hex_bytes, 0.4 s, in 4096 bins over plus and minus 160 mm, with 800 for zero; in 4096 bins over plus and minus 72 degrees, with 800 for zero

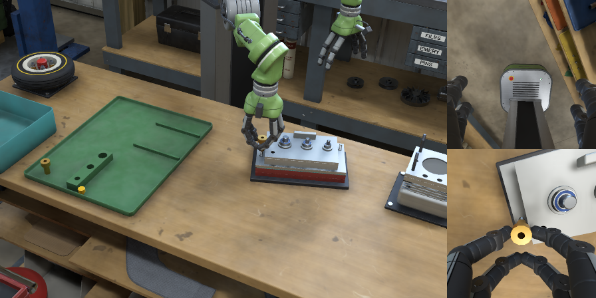R 112 878 1217, -2 100 -2, 95 1 -32, 19, tips 19 -17 147, 18 18 146, -18 5 146, -18 -6 146. L 388 849 1629, 0 100 0, -84 0 -54, 126, tips 18 74 147, 18 -74 147, -18 -74 147, -18 74 147. Base. Camera 984, 1 60 80, 100 -2 0

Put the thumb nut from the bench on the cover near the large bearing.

8097FE84F800800800F8A800800800800800800800800800800800800800800800800800800000800800800800800800800800800800800800800800800
